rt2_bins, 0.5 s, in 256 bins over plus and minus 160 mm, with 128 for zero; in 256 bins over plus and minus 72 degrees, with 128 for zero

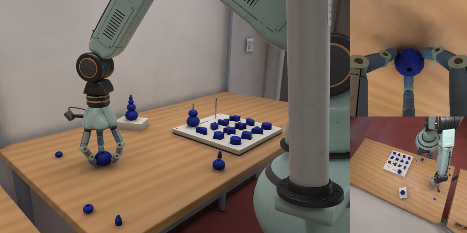R 443 228 25, 0 0 -100, 5 -100 0, 46, tips 0 -29 147, 27 16 147, -28 16 147. Base. Camera -219 616 365, 67 -69 -29, -72 -70 0

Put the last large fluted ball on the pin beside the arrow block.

0 128 102 185 128 128 128 204 128 136 125 122 124 125 137 123 125 128 128 128
